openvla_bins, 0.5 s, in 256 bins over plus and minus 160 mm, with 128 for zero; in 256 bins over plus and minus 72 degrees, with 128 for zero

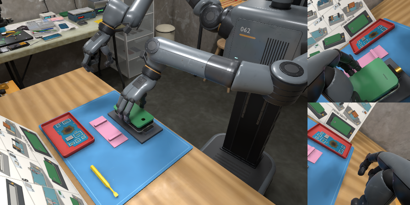R -211 -131 868, 1 79 61, -84 34 -43, 29, tips 17 15 108, 27 78 109, 6 43 74, -13 40 67. L -72 26 783, -6 77 64, 75 -39 54, 66, tips 17 -7 123, 27 -90 125, 6 -90 125, -16 -90 121. Camera 1355, -1 -79 -61

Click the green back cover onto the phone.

128 128 128 128 128 128 79 128 128 128 128 128 128 128 128 128 128 128 128 129 136 133 128 129 127 137 128 128 128 128 128 128 128 128 128 128 128 128
